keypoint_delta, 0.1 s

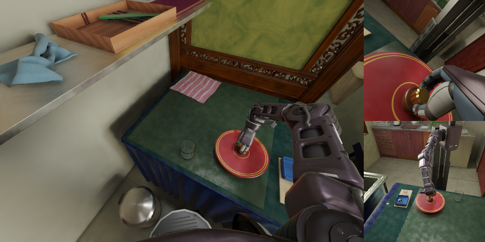R 308 625 326, 0 100 1, -51 1 -86, 26, tips 12 20 104, 20 60 105, 5 59 105, -8 34 54, -18 33 49. Base. Camera 724, 0 78 62, 100 0 0

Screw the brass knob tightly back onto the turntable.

R500500500502501476497500523t502511497i499494499m500495499r500500498l501500498
